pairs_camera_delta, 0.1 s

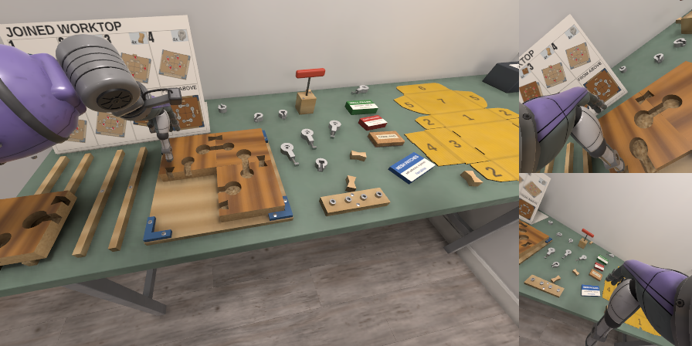R 377 -64 182, 0 66 75, -2 -75 66, 96, tips 15 -12 123, 21 106 124, 4 106 125, -13 107 122. L -211 -78 472, -1 65 76, 19 75 -64, 95, tips 15 8 124, 24 -102 125, 6 -102 125, -10 -40 66. Base. Head -11 49. Camera 377, 0 -66 -75

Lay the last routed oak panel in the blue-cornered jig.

R: position x=+0 y=+0 z=+0 thumb thumb_x=+0 thumb_y=+0 thumb_z=+0 index index_x=+0 index_y=+0 index_z=+0 middle middle_x=+0 middle_y=+0 middle_z=+0 ring ring_x=+0 ring_y=+0 ring_z=+0 | L: position x=-49 y=+24 z=-25 rotation rx=-0.3 ry=+0.1 rz=+0.1 thumb thumb_x=+0 thumb_y=+0 thumb_z=+0 index index_x=+0 index_y=+0 index_z=+0 middle middle_x=+0 middle_y=+0 middle_z=+0 ring ring_x=+0 ring_y=+0 ring_z=+0
